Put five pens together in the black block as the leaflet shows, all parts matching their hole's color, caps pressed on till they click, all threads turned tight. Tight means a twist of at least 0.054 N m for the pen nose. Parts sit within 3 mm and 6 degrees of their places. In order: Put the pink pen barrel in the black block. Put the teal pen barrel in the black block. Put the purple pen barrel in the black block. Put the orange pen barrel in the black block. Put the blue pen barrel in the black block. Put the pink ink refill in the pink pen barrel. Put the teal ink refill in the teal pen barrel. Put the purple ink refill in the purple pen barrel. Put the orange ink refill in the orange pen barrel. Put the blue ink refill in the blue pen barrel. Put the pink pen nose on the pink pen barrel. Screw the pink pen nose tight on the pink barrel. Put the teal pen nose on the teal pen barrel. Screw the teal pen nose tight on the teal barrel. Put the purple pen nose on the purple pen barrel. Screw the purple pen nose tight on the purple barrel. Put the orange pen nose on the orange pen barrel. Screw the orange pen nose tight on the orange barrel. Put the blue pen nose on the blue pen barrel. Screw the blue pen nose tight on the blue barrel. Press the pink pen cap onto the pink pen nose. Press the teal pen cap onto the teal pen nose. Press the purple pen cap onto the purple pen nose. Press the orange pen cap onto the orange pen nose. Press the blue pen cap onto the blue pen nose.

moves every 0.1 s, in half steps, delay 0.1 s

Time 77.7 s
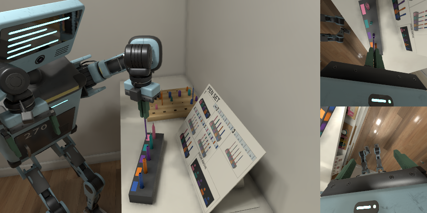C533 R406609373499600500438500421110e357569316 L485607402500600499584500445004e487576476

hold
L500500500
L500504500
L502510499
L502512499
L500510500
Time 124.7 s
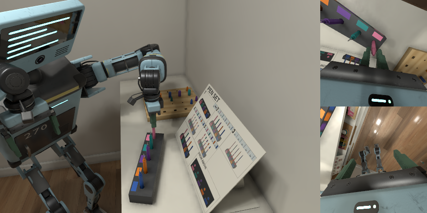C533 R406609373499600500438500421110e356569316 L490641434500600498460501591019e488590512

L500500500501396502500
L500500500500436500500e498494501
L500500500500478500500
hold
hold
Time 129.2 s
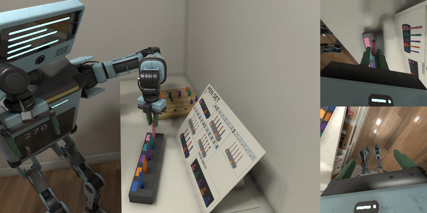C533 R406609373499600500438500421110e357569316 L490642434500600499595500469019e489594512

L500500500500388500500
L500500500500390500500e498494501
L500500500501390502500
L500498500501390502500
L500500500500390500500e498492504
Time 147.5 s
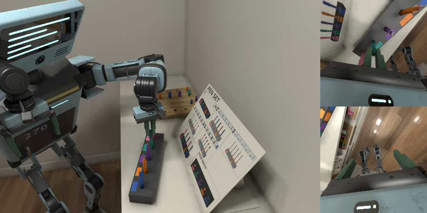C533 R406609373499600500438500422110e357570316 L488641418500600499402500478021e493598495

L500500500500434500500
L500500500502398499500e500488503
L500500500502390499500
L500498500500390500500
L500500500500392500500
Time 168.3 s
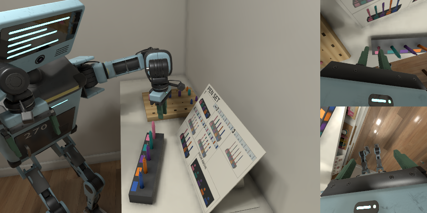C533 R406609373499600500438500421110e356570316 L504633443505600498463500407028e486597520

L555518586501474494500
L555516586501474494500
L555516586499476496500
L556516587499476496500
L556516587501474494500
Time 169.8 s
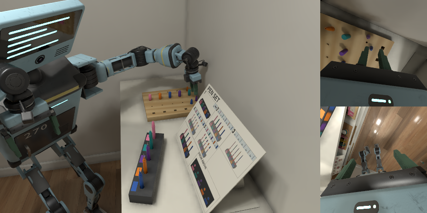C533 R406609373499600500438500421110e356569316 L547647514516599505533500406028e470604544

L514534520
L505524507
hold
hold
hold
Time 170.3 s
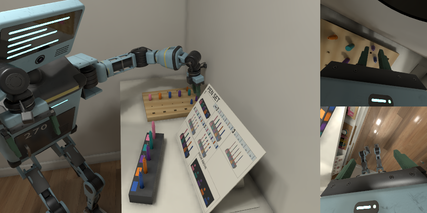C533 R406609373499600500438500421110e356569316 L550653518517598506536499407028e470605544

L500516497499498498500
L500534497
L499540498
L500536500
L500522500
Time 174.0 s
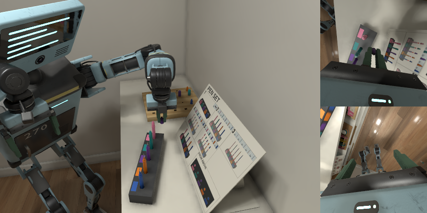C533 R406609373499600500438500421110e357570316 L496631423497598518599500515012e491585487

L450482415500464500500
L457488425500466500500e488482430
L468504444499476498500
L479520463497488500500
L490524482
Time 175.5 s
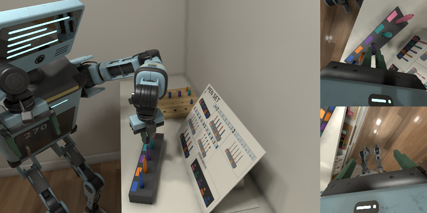C533 R406609373499600500438500421110e356569316 L485637402492598516590501543012e490586471

L500518500
L500512500
L500508500
L500506500
L500502500
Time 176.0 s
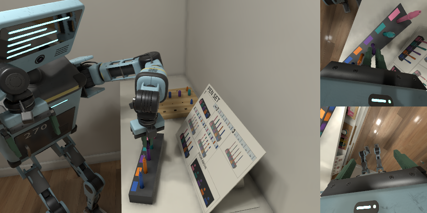C533 R406609373499600500438500421110e356569316 L485640402492598515590501543012e490587471

hold
hold
L500502500500500500510
L500502500500500500508
hold
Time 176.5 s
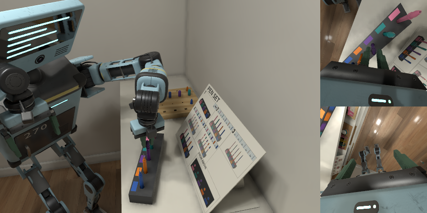C533 R406609373499600500438500421110e356569316 L485640402492598516590501543020e490588471

hold
L500500500494500499500
L500500500487500495500
L502498499481500491500
L500498497479500491500
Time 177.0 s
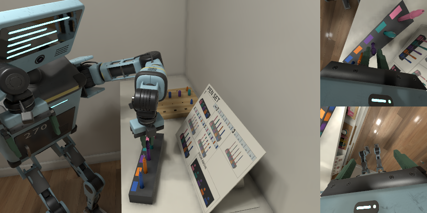C533 R406609373499600500438500421110e356569316 L485640402496600507590501543020e491588475

L499500498483500493500
L500500500
hold
hold
L500500500500500500480
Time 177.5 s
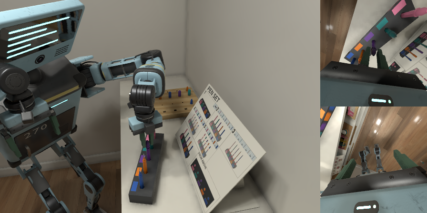C533 R406609373499600500438500421110e356569316 L485640402499600500590501543020e491588479

hold
hold
hold
hold
hold
L500502500500542500500
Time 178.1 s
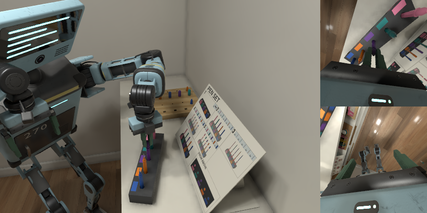C533 R406609373499600500438500421110e356569316 L485640402499600499590501543012e491588479

L500502500500586500500e500504497
L500502500500602500500
L500502500498602501500
L500502500498602501500
L500502500498602501500e501506502
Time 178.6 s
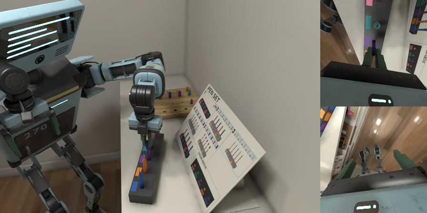C533 R406609373499600500438500421110e356569316 L485640402499600500590500456012e492590479

L500502500498602501500
L500502500500602500500
L500502500500604500500
L500502500498604501500e501506502
L500502500498602501500
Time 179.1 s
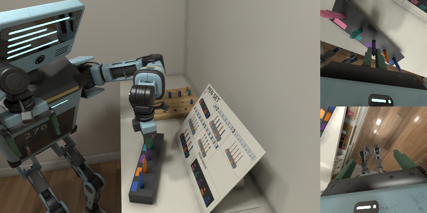C533 R406609373499600500438500421110e357569316 L485640402500600500514500401012e492592479

L500502500498602501500
L500502500501602502500
L500502500501602502500e502506496
L500502500500602500500
L500502500498602501500
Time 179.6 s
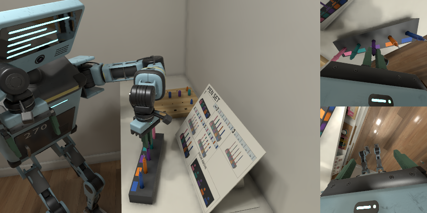C533 R406609373499600500438500421110e356569316 L485640402500600500427500432012e492594478

L500502500498602501500e500504497
L500502500500588500510
L500502500500514500507
L500502500501436502500
L500502500501398502500e500492500
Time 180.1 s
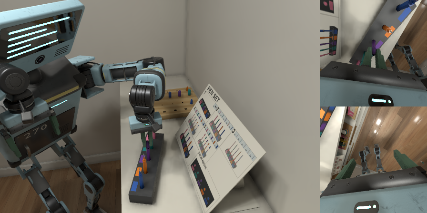C533 R406609373499600500438500421110e356570316 L485640402499600500409499459012e493595478

L500502500502390499500
L500502500502388499500
L500500500500390500500
L500498500500390500500e498486504
L500498500502392499500
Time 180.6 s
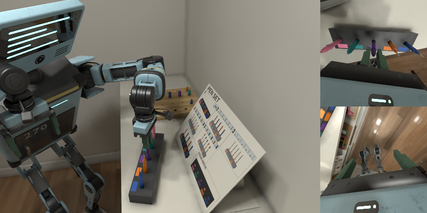C533 R406609373499600500438500421110e357569316 L485641402499600500489500401019e492593479

L499498498502392499500
L500500500500390500500
L501500502500390500500e498490501
L501500502502392499500
L499500498502392499500
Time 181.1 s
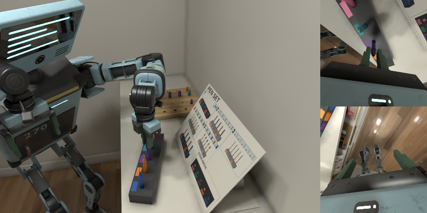C533 R406609373499600500438500421110e357570316 L485641402499600500579501439019e492591479

L499500498500392500500
L500500500500392500500e498486504
L501500502502392499500
L500500500502390499500
L500500500502390499500
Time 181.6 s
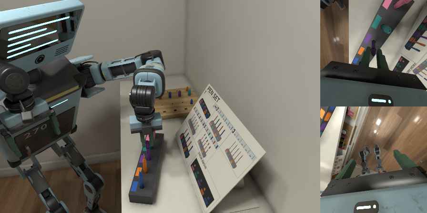C533 R406609373499600500438500421110e357569316 L485641402499600500593501536019e491588479

L500500500502392499500e497484502
L500500500500392500500
L500500500500392500500
L500500500502390499500
L500500500502390499500
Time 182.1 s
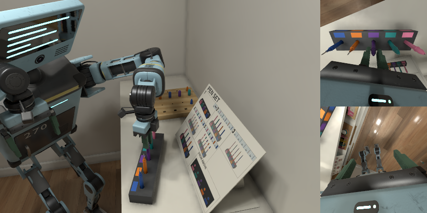C533 R406609373499600500438500421110e356569316 L485641402499600500517501599019e491585479

L500500500502392499500e496484501
L500500500502392499500
L500498500500390500500
L500500500500390500500
L500500500502400499500e495484496
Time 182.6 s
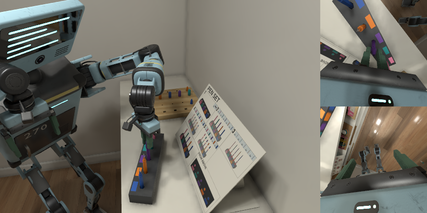C533 R406609373499600500438500421110e356570316 L485641402499600499424500565019e490582479

L500500500500438500500
L500500500500478500500
hold
L500500500
L500500500500508500481
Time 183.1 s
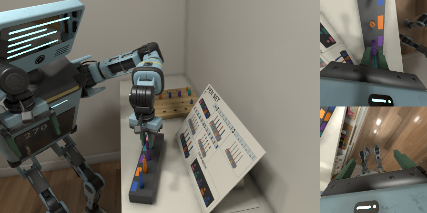C533 R406609373499600500438500421110e357570316 L485641402500600500409500542019e489580479

L500500500500546500500
L500500500498586501500
L500500500498604501500e503510500
L500500500500608500500
L499500498500610500500
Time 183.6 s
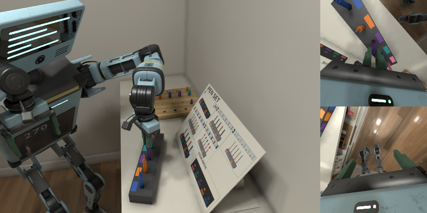C533 R406609373499600500438500421110e357570316 L485641402500600500462500592012e490583479

L500500500498608501500
L500500500498608501500e503510500
L498500501498610501500
L498500501500610500500
L500500500500608500500
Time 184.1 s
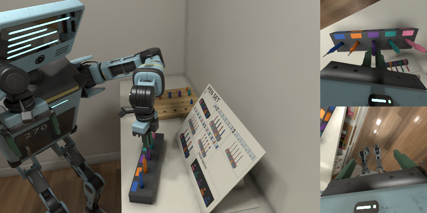C533 R406609373499600500438500421110e357570316 L485641402500600499560500580012e491587479

L500500500500608503500e502508499
L500502500500610503500
L498502501498608501500
L498500501500608500500
L500500500500610500500e500504497
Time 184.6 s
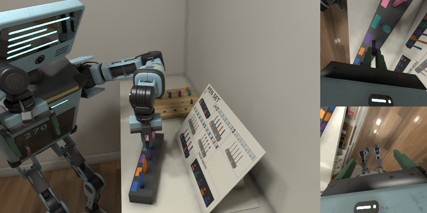C533 R406609373499600500438500421110e357570316 L485641402500600499600500491012e492590479

L500500500500610503500
L500500500500608503500
L500500500498608501500
L500500500500608500500e501506502
L498500501500610500500
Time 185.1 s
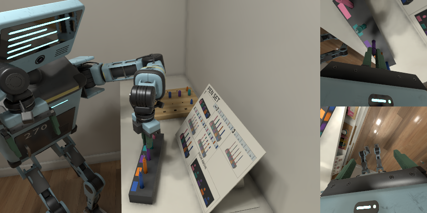C533 R406609373499600500438500421110e357569316 L485641402500600500544500410012e492592479

L500500500498610501500
L500500500498608501500e501508502
L500502500500608500500
L500502500500610500500
L500500500501610502500e500504497
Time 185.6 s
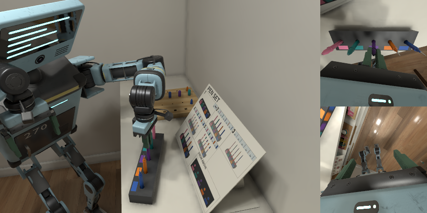C533 R406609373499600500438500421110e356569316 L485641402500600499445499416012e492595479

L500500500501608502500
L500500500498608501500
L500500500498594501510
L498500501500518500507e500496500
L500500500502436499500
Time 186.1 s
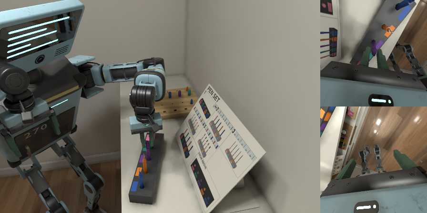C533 R406609373499600500438500421110e356570316 L485641402499600500403499475019e493596478

L500500500502398499500
L500500500500392500500
L500500500500392500500e500492500
L500500500500390500500
L500500500500390500500
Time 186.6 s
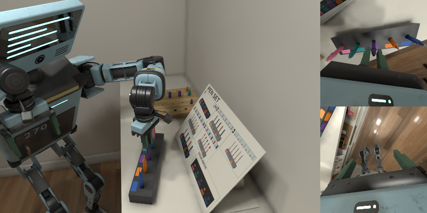C533 R406609373499600500438500421110e356569316 L485641402499600499469499405019e492594479

L500500500502392499500e498490501
L500500500502392499500
L500500500500390500500
L500502500500390500500e498492501
L500500500500392500500
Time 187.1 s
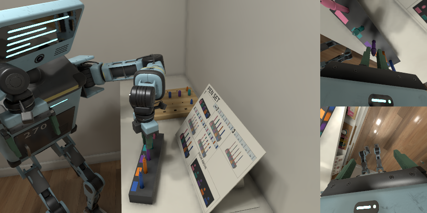C533 R406609373499600500438500422110e356569316 L485641402499600500565500424019e492592479

L500498500502392499500
L500498500502392499500e497484500
L500500500500392500500
L500500500500392500500
L500502500502390499500
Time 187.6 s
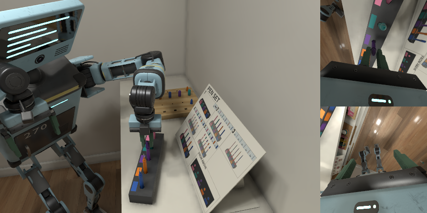C533 R406609373499600500438500421110e356569316 L485641402499600500599501516019e492589479

L500500500502390499500e497488500
L500500500500392500500
L500500500500392500500
L500500500502390499500e497488500
L500500500502390499500
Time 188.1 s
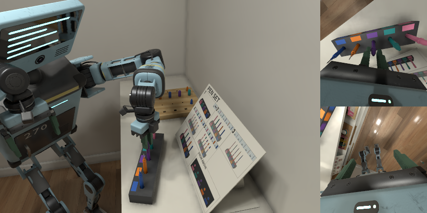C533 R406609373499600500438500421110e357570316 L485641402499600500537501593019e491586479

L500498500502392499500
L500500500500392500500e496482501
L500500500500390500500
L500498500500392500500
L500500500502392499500
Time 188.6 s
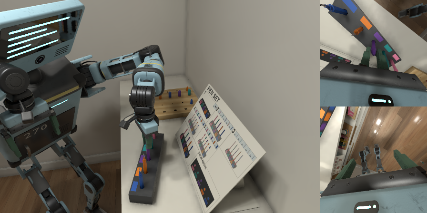C533 R406609373499600500438500421110e357569316 L485641402499600499439500579019e490583479

L500500500502398499500
L500500500500436500500
hold
hold
hold
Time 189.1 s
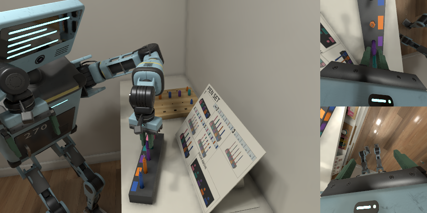C533 R406609373499600500438500421110e357569316 L485641402500600499409500542019e490581479

L500500500500546500481e500500500
L500500500500592500500
L500502500500608500500
L500502500498608501500
L500502500498608501500e503510500
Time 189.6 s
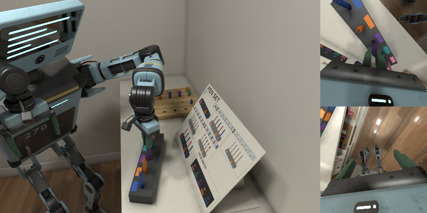C533 R406609373499600500438500421110e357569316 L485641402500600499461501592012e490584479

L500502500500610500500
L500500500500608500500
L500500500500608500500
L500502500498608501500
L498502501498610501500e502508499
